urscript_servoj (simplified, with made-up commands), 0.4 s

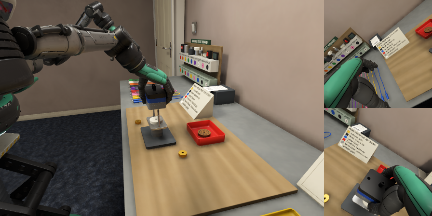R joints 121 30 -99 102 73 -64 77, 564 25 961, -1 21 -98, 99 11 1, 52, tips 16 14 124, 21 81 125, 4 80 125, -12 79 122, -28 78 109. L joints 97 78 -50 116 82 -91 35, 490 325 1067, 0 0 -100, -100 0 0, 96, tips 15 12 123, 21 -106 124, 4 -106 125, -12 -107 122, -28 -104 102. Torso joints 168. Camera 472 -537 1165, 19 90 -39, 98 -22 -3
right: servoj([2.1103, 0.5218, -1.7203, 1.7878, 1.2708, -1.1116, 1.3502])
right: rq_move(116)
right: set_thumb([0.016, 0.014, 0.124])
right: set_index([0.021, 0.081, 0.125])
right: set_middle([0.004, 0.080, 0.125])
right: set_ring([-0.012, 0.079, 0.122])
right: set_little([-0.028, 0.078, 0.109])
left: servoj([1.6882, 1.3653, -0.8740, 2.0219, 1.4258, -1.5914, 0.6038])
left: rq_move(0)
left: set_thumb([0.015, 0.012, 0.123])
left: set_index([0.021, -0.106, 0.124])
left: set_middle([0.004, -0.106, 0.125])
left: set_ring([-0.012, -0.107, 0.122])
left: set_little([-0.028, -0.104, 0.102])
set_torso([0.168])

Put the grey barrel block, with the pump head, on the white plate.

right: servoj([2.0987, 0.5259, -1.7258, 1.7946, 1.2541, -1.1040, 1.3573])
right: rq_move(156)
right: set_thumb([0.015, 0.043, 0.117])
right: set_index([0.021, 0.064, 0.123])
right: set_middle([0.005, 0.073, 0.124])
right: set_ring([-0.013, 0.075, 0.121])
right: set_little([-0.028, 0.077, 0.109])
left: servoj([1.6885, 1.3659, -0.8739, 2.0230, 1.4261, -1.5916, 0.6044])
